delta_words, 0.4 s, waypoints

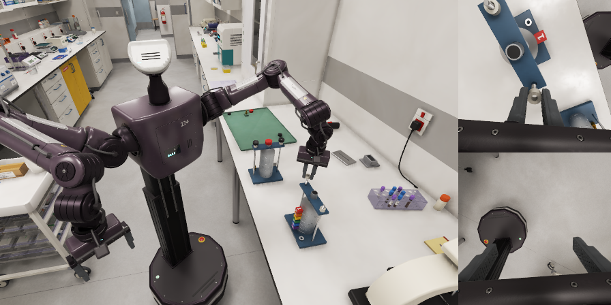R -320 587 334, 0 100 0, -69 0 -72, 110. L 309 633 706, -1 100 1, -94 -1 34, 19. Base. Camera 901, -1 59 81, 100 1 0

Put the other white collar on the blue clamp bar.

R up 1 away 2 tipaway 0 L down 4 away 2 tipaway 0 close 6 B500500500
